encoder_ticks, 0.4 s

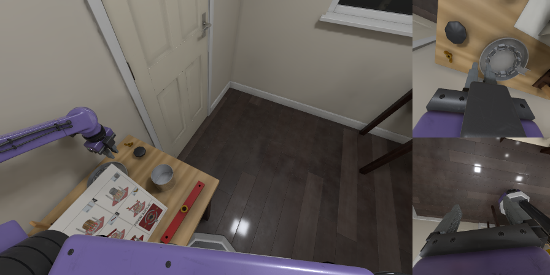R joints 147 68 29 53 -31 -118 -71, 450 -669 354, 0 0 -100, -100 6 0, 94. L joints 127 80 32 106 -67 -81 -54, 435 435 117, -1 0 -100, -98 18 1, 18. Torso joints 796. Base. Head 6 54. Camera 123 7 722, 58 6 -81, 10 -100 0
3716,2821,2377,2655,1690,704,1240,94,3490,2953,2417,3253,1291,1129,1431,18,796,0,0,2048,2112,2666

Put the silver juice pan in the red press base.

3718,2822,2376,2657,1690,703,1241,94,3370,2880,2400,3201,1236,1307,1230,18,796,0,0,2048,2112,2666
